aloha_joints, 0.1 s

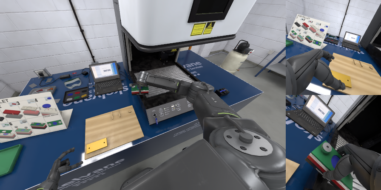R joints 61 44 -71 88 37 -69 64, 623 -250 204, -1 0 -100, 96 -27 -1, 51, tips 16 8 105, 17 72 105, 3 72 105, -11 71 102, -24 75 92. L joints -43 48 0 129 13 -16 90, 361 221 163, 34 -74 -58, -91 -42 0, 74, tips 12 4 104, 20 -83 105, 5 -83 105, -8 -34 55, -18 -32 50. Torso joints 913. Base. Head -26 47. Camera 129 -37 722, 61 -30 -74, -44 -90 0
[-0.743, 0.834, -0.002, 2.254, 0.226, -0.280, 1.570, 0.92, 0.012, 0.004, 0.104, 0.020, -0.083, 0.105, 0.005, -0.083, 0.105, -0.008, -0.034, 0.055, -0.018, -0.032, 0.050, 1.064, 0.771, -1.231, 1.541, 0.646, -1.203, 1.111, 0.64, 0.016, 0.008, 0.105, 0.017, 0.072, 0.105, 0.003, 0.072, 0.105, -0.011, 0.071, 0.102, -0.024, 0.075, 0.092, 0.913, 0.000, 0.000, 0.000, -0.453, 0.821]

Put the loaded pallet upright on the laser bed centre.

[-0.748, 0.832, 0.000, 2.254, 0.224, -0.276, 1.569, 0.92, 0.012, 0.004, 0.104, 0.020, -0.083, 0.105, 0.005, -0.083, 0.105, -0.008, -0.034, 0.055, -0.017, -0.032, 0.050, 1.070, 0.776, -1.227, 1.555, 0.650, -1.216, 1.111, 0.46, 0.017, 0.053, 0.089, 0.017, 0.046, 0.100, 0.003, 0.057, 0.102, -0.011, 0.066, 0.102, -0.023, 0.074, 0.092, 0.914, 0.000, -0.005, 0.001, -0.454, 0.821]
